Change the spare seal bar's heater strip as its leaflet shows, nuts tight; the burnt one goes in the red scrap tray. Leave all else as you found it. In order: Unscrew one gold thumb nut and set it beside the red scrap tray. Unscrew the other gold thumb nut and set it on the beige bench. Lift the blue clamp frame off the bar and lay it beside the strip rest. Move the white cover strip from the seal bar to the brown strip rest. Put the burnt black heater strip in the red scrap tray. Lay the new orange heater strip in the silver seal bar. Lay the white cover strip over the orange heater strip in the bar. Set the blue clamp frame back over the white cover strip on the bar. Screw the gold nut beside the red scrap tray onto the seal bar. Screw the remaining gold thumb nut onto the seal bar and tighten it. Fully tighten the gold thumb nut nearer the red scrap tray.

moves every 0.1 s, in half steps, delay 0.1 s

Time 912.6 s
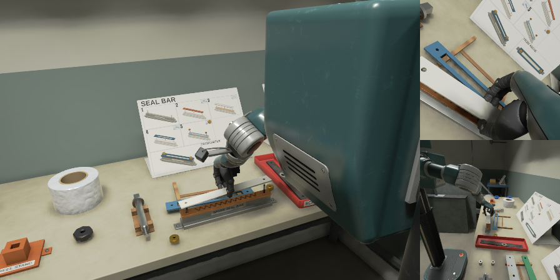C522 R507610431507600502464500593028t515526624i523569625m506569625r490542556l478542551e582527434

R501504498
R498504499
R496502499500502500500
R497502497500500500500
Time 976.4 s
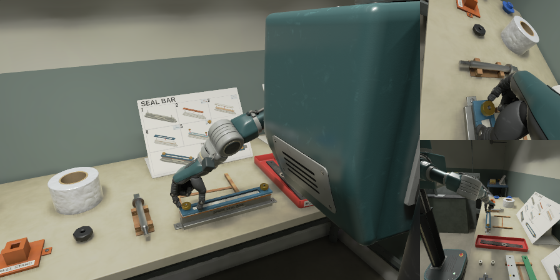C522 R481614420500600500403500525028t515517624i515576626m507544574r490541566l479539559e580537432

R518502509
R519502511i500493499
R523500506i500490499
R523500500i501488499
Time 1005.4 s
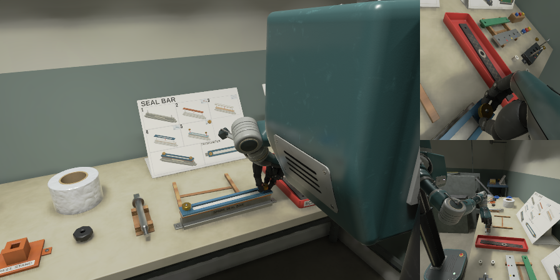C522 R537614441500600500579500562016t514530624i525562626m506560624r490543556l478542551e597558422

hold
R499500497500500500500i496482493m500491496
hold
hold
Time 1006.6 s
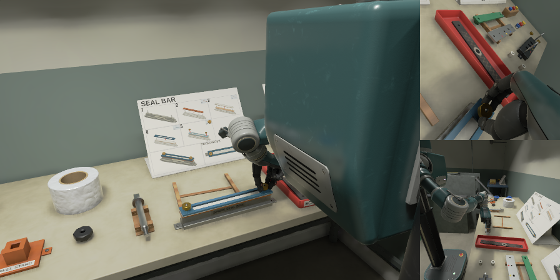C522 R537614441500600500580500560016t516530624i524563626m506560624r490543556l478542551e597557423

Rt500499500i500501500m500501500
Rt500499500i500501500m500502500
Rt500499499i500502499
R499500497t500498500i500503500m500503500
Rt500495500i500506499m500508500r500498503l500499501
Rt500496500m500508500r500498506l501498505
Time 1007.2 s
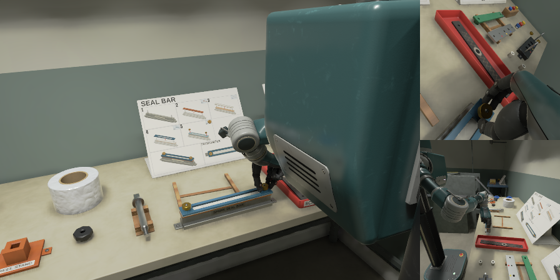C522 R537614441500600500580500560023t515526624i524566626m507563624r490543556l478542551e597557423

Rt500498500i500503500m500505501r500498506l501499504
Rr500500503l501498504
R498500499500476500500t500501500r500500502l501498503
R499500502500436500500i500499500r500500502
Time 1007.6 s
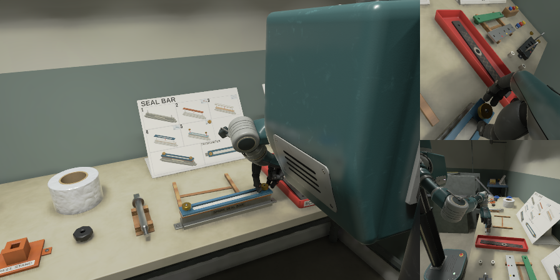C522 R537614441500600500580500560032t515523624i524571626m507570625r490540562l479540555e597557423

R501500503502412501500l500500502
R500500500501404503500r500500502e571448509
R498500499501402503500r500500502
R498500499500402500500r500500502l500501501
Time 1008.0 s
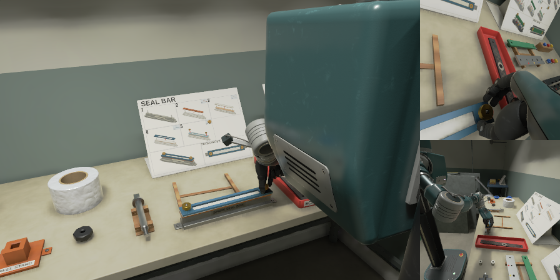C522 R537614441500600500534500594031t515524624i524570626m507570625r490540564l479538558e608549425

R497500497500404500500e574450491
R493498495501404503500
R499498497501404503500e562444487
R500498500501402503500
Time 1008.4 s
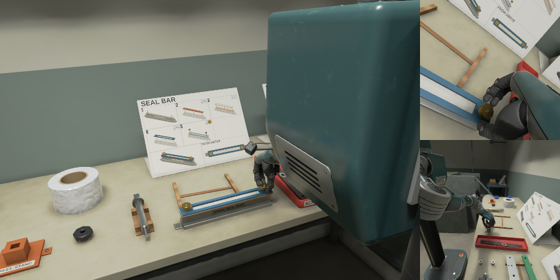C522 R536615441501600500463501593031t515524624i524570626m507570626r490540566l478539559e623539423

R500500500499408502500
R499500497499414502500e491424518
R499500496499428502500i500495499
R500500494499460502500i501494499
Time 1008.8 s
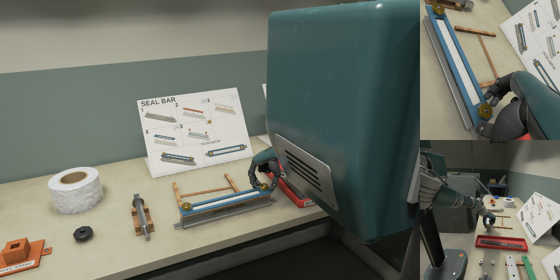C522 R536614442501600500412500547034t516524624i523577627m507570626r490540566l478539559e628525424

R500500489t500508499i501491498m500495499r500500499
Rt501517496i501487497m499491497r500500497l501500497
Rt502525492i500481496m499487495
Rt503525490i500479495m499489495r500500497
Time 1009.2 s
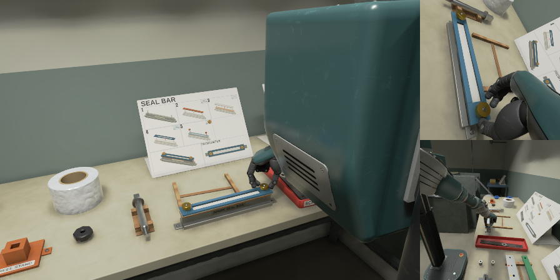C522 R537614443500600501405499532028t515529623i522578626m506566624r490540565l478539559e625518426

Ri500478495r500500497l501501498
Rt505519492m500498499l501501498
Rt506519493i500485497m500497500r500500497l500500498
Ri499485496m500496500r500500497l500500498
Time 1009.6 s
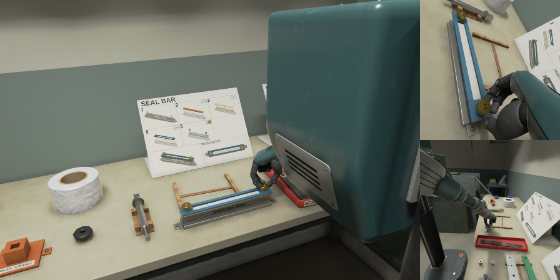C522 R538614443500600501405499532008t511538620i523568624m505555620r490540561l479540555e626518426

Rt508519493i499485496m500495500l500500498
Rt510521492i498483496m500494499r500501497l500501498
R495500490498512499500t511522491i498483495l500501498
R495500490498532499500t511523491i497482495m500494498
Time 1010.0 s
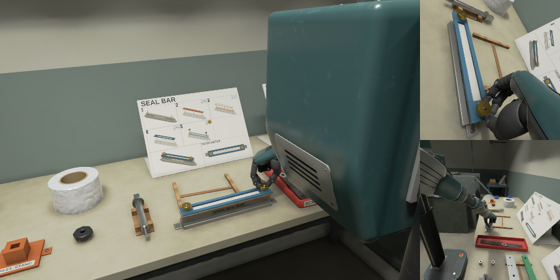C522 R537614443500600501405499531005t509539621i524566625m506553621r490540558l479540553e625518426

R496500492498544499500t512523490r500501499l500501499
R498500495498546499500t510523490i497483494m500494497
R496500494498546499500i498482494m499493497r500502499
R496500494498546499500
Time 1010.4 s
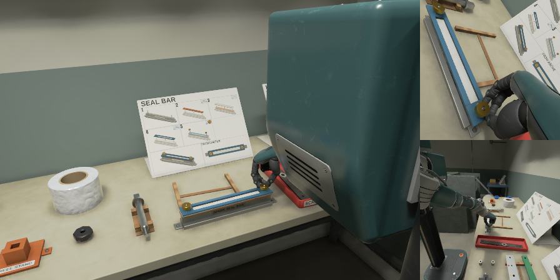C522 R537614443500600500417500556001t508541621i523564625m506552622r490541556l478542551e630528422

R496500492498546499500t509522491
R496500492498546499500m500491496
R496502494498546499500i497486495
R496502494498546499500t509520491m500489495
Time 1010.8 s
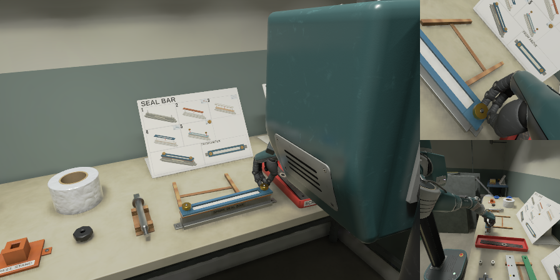C522 R538614444500600500443500582000t509545621i524558624m505554623r490543556l478542551e628537421

R496502494500546500500m500488494
R496502494500546500500i498489496
R496502494498546499500
R496502494498546499500t508519491m500487494
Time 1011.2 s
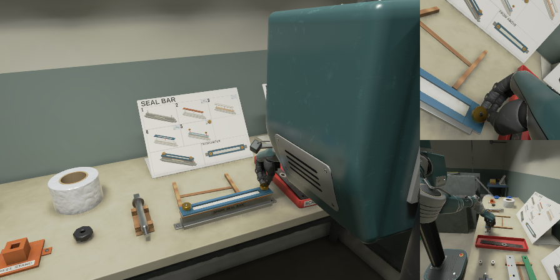C522 R538614445500600500473500596000t510547620i522552623m505555624r490543556l478542551e623542422

R496500494498548499500
R496500494498548499500
R495500496500546500500t508519490i499493497m499485493
R495500496500546500500i499493497
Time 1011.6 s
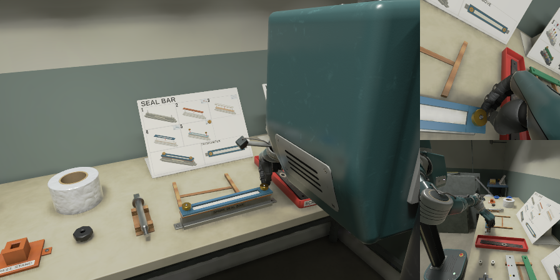C522 R538614445500600500503500600000t511548620i522551622m506555625r490543556l478542551e618547422

R495500496500546500500t504494504i502509503m499497500r500497510l501497509
R495500496498546499500t504495503i501507503
R496502494498548499500t505507498i500500501m496491496r500499506l501499505
R496502494501548498500t507519491i498489496m498484492r500501498l500501498
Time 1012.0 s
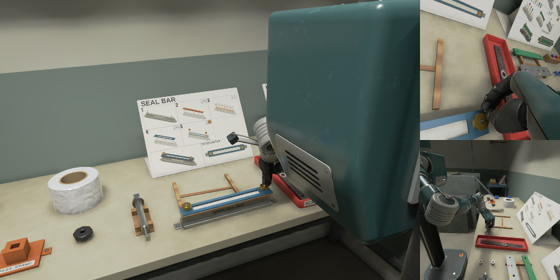C522 R539614445499600500539501592000t511547622i523556625m507557626r490540565l479539559e609553422

R499498497500486500500t507522488i498487494m498483491r500500497l501500497
Ri498490495r500500497l500500498
Ri498491496r500500497l500500498
Rl500500498
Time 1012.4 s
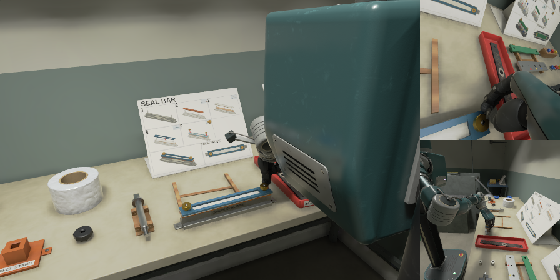C522 R539614446499600500537501593000t513549621i523551623m510556626r491540562l479539556e611553422

Rr500500497l501501498
R498500499500506500500t505513493i499495498m495486493r499501497l500501498
R501500498500520500500t504505497i500499500m496491496l500501498
R501500498501532498500t503496500i501503501m497495498r500501497l500500498
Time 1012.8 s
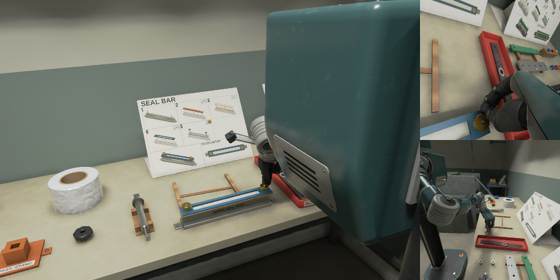C522 R539614445499600499538501592000t513550621i523551623m508556626r490541558l479540553e611553422

R499498497501536498500t503493502i502505502m500498500r500501498l500501498
R497498497500536500500t503494501r500501500l500501500
R497500497498538499500t503503499i500499500m500494498r500500503l500500502
R497502497498538499500t504514493i498491496m499489494
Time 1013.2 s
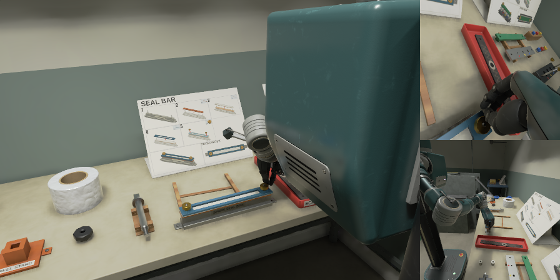C522 R539614446499600500563501577000t514546620i525556625m506555626r490542556l478541551e604558421

R497502497501536498500t504521489i497487494m499486491r500500501l501500500
R499500497501530498500t503514493i498492496m500491494r500501497l500501498
R501498498500516500500t501504499i498497499m502498499r500501497
Rt501492503i499502501m503505503l500501498
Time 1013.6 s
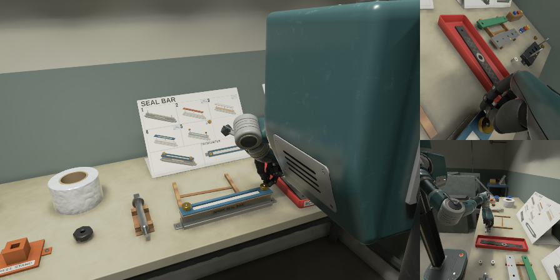C522 R539614446500600500579500561000t515554617i525552624m503546621r490542558l479541552e600560421

Rt499488504i500503501m502506503r499501499
Rt498486505i501499502m501505504r500498510l501497509
R499494497t498486505i501497501e497468520
R499482497i500495500e496454528
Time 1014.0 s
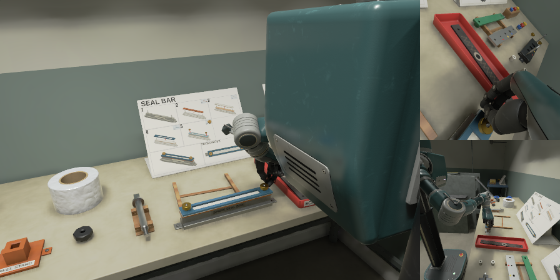C522 R539614446499600499580501560000t517549619i525557626m506548623r490542557l478541552e599560421

R497474497500496500500i499496499e500458523
R496476492500488500500e504462518
R496484492500478500500t499492502i500510501m500508500e509462516
R498492495500470500500t499489501i501516501m500513500e514472509
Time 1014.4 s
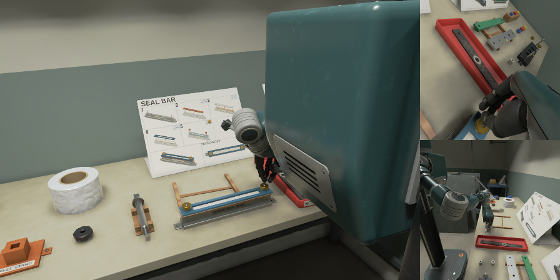C522 R539610445499600500578501563000t515539623i525552626m506552626r490540566l479539560e600551426

R498498495500466500500t500485501i501518500m500517500e518482504
R496500492500464500500t500489500i499510499
R495498492500464500500t500494500
R496498492502464501500m500502499
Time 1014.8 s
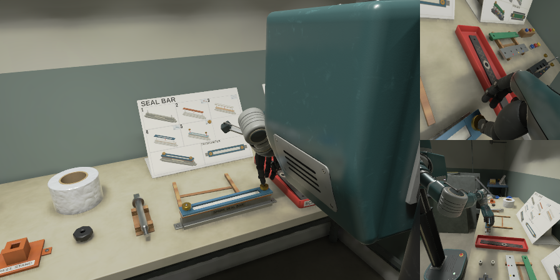C522 R538609444500600499560501580029t515525624i525569626m506569626r490540566l479539560e603546427

R496500492502462501500t500501500i499500499m500500499
R496500492502462501500e523480502
R496498492500464500500
R495498492500464500500
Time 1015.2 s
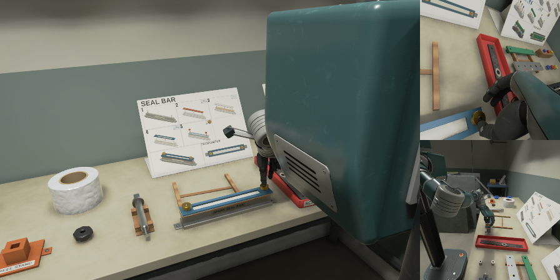C522 R537609443500600500532500595031t515524624i524569625m506570625r490540566l479539560e610542427

R495500492500464500500
R496500492502464501500
R496500492502464501500
R496500492500468500500e527482497
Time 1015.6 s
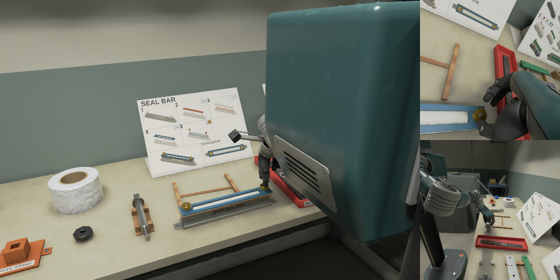C522 R537609442500600500505500600031t515524624i524569625m506570625r490540566l479539560e615539426

R496498494500474500500
R497498497502486501500
hold
hold
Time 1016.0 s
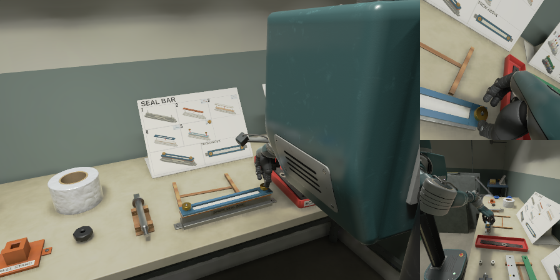C522 R536609441500600501490499599031t515524624i524569625m506570625r490540566l479539560e617537426

R501510496
R503520497498500499500
R503524497
R501520498
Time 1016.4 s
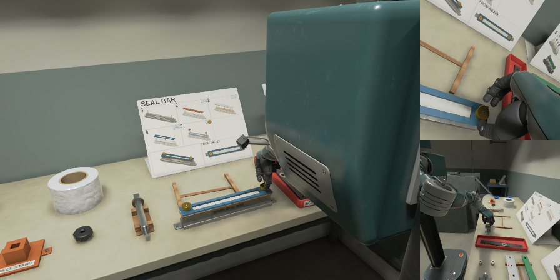C522 R537611441500600500489500599031t515524624i524569625m506570625r490540566l479539560e618539426

R497512497
hold
hold
Rt500502500i500498500m500498500
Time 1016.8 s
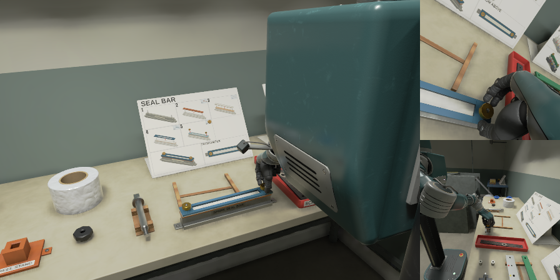C522 R537614441500600500489500599031t515524624i524569625m506570625r490540566l479539560e617540425

Rt500504500i500496500m500495500
Ri500496500
Rt500503500i500496500m500495500
Rt500503500i500496500m500495500
Rt500503500i500495500m500495500
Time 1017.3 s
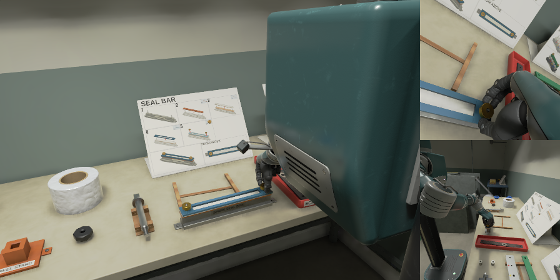C522 R537614441500600500489500599023t515528624i524566625m506565625r490540566l479539560e617540425

Rt501500500i500499500m501500500
Rt501511497i499495498m500496498r500500499l500500499
Rt502523492i498490496m499491495r500500497l500500497
Rt503530488i498485495m499486493l501500497
Rr500500497
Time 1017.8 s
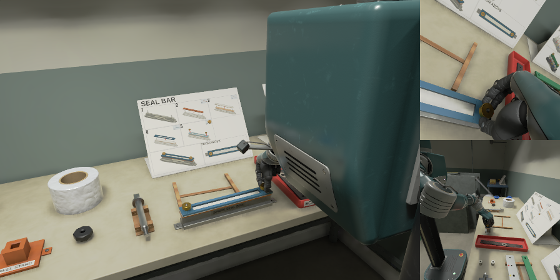C522 R537614441500600500489500599018t515530624i524564625m506562624r490540564l479539558e617540425

Ri498485495r500500497l501501497
hold
Rm499487495r500500497
Rr500500497l500500498
hold
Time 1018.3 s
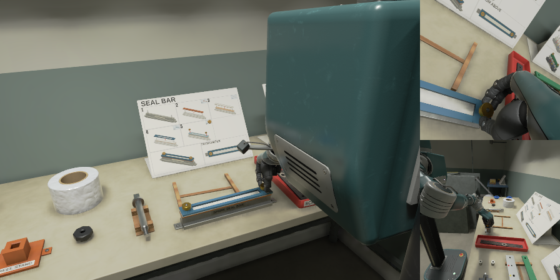C522 R537614441500600500490500599017t515531624i524564625m506561624r490540560l479540555e617540425

Ri497485495r499501497l500500498
R498498499
hold
Rr500501499l500501499
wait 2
R498498499500508500500r500502499l500501499
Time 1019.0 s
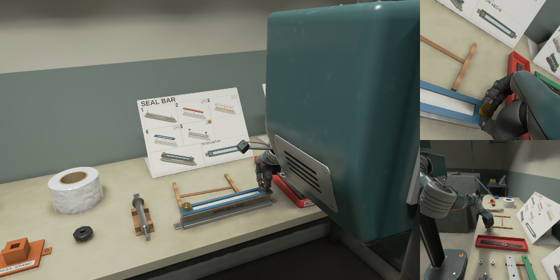C522 R537614441500600500489500599017t515530624i524563625m505561625r490542556l478541552e617540425

R498498499500520500500
R500498500500528500500
R500498500500530500500
R501498498500532500500
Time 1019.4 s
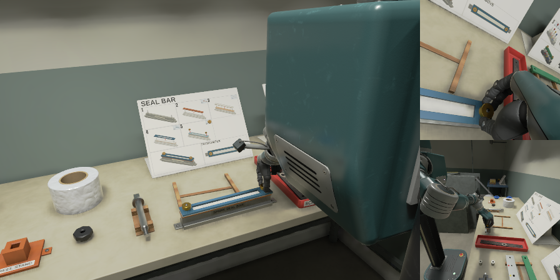C522 R536614441500600500502500600017t515530624i524563625m505561625r490543556l478542551e615542426

R501498498500532500500
R501498498501532498500
R501498498501532498500
R500498500501530498500
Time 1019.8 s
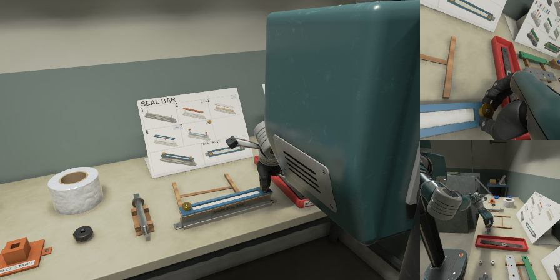C522 R536614441500600500525500597017t515530624i524563625m505561625r490543556l478542551e610546426

R501498498500530500500
R499498497500532500500
R499498497500532500500
R501498498500524500500
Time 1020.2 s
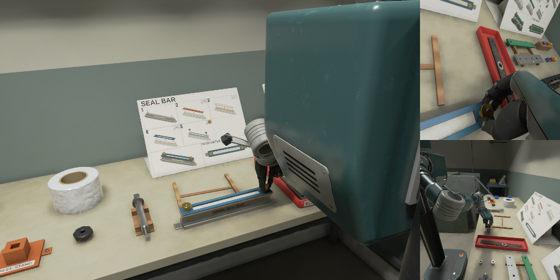C522 R536614441500600500547500588017t514530624i524563625m505561625r490543556l478542551e605550425

R501498498
hold
hold
R501498498501508498500
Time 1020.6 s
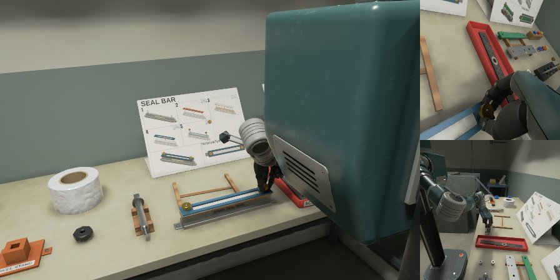C522 R536614441499600500556500583017t514530624i524563625m505561625r490543556l478542551e603552425

R501498498499520497500
R499498497498528499500
R499498497500530500500
R501498498500530500500
